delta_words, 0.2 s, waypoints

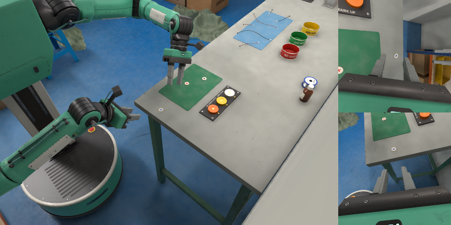R -149 686 556, 52 68 52, 70 0 -71, 31. L 2 672 701, -13 78 -61, -71 -50 -49, 40. Camera 1579, -2 78 63, 100 3 0

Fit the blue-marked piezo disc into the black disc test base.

R left 31 up 11 near 30 tipaway 1 ccw 1 tipright 1 L left 23 down 13 near 19 tipaway 4 cw 3 tipright 8
